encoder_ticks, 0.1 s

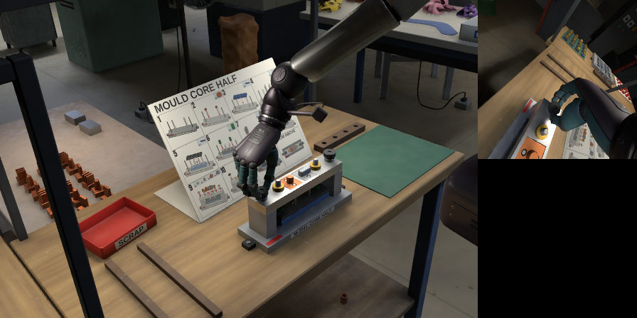R joints 15 73 45 81 -11 41 -91, 524 225 126, 0 -1 -100, -25 97 -1, 20, tips 13 28 124, 24 64 125, 6 62 125, -10 40 63, -21 39 57. Torso joints 879. Base. Camera -212 664 702, 76 -41 -50, -50 -87 -6
2218,2878,2563,2973,1927,2509,1008,20,13,28,124,24,64,125,6,62,125,-10,40,63,-21,39,57,879,0,0,2048

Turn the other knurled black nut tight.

2222,2800,2504,3130,2022,2203,1223,5,19,60,111,21,48,119,6,47,117,-10,40,60,-20,40,55,879,0,0,2048
